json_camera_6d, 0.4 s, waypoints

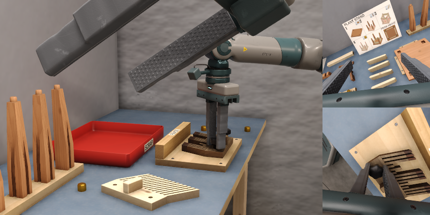R 149 95 1222, 0 98 20, -48 -17 86, 32. L -49 -36 403, -79 49 36, 44 6 90, 128. Base. Camera 397, 0 -98 -20
{"right": {"position": [0.149, 0.095, 1.222], "rotation": [-0.875, 0.097, -0.475, -0.485, -0.173, 0.857], "gripper": 0.032}, "left": {"position": [-0.049, -0.036, 0.403], "rotation": [-0.418, -0.869, 0.265, 0.441, 0.061, 0.896], "gripper": 0.128}, "base": [0.000, 0.000, 0.000]}

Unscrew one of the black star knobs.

{"right": {"position": [0.153, 0.094, 1.223], "rotation": [0.045, 0.202, -0.978, -0.999, 0.011, -0.043], "gripper": 0.000}, "left": {"position": [-0.049, -0.037, 0.403], "rotation": [-0.417, -0.869, 0.265, 0.440, 0.062, 0.896], "gripper": 0.128}, "base": [0.000, 0.000, 0.000]}
